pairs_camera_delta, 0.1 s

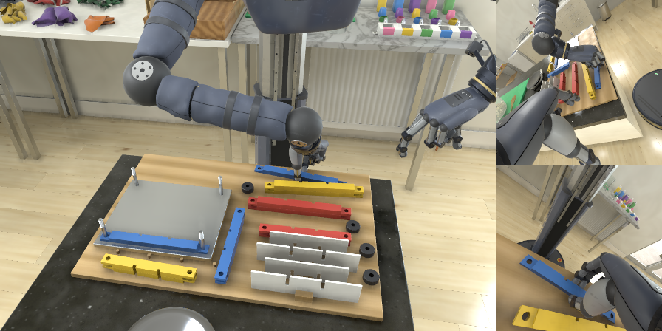R 122 16 954, 2 79 62, 30 -59 75, 15, tips 15 29 125, 23 59 125, 6 59 125, -10 40 64, -21 39 58. L 373 -39 825, 1 78 62, 99 -8 9, 96, tips 15 12 123, 24 -105 124, 6 -106 125, -10 -40 67, -21 -39 60. Base. Camera 635, -2 -78 -62

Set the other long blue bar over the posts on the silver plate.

R: position x=+0 y=-1 z=+1 rotation rx=+0.3 ry=+0.0 rz=-0.1 grip=-15 thumb thumb_x=+3 thumb_y=+31 thumb_z=-12 index index_x=-2 index_y=-13 index_z=-5 middle middle_x=-1 middle_y=-13 middle_z=-6 ring ring_x=+0 ring_y=+0 ring_z=-3 little little_x=+1 little_y=+0 little_z=-1 | L: position x=+0 y=+0 z=+0 thumb thumb_x=+0 thumb_y=+0 thumb_z=+0 index index_x=+0 index_y=+0 index_z=+0 middle middle_x=+0 middle_y=+0 middle_z=+0 ring ring_x=+0 ring_y=+0 ring_z=+0 little little_x=+0 little_y=+0 little_z=+0
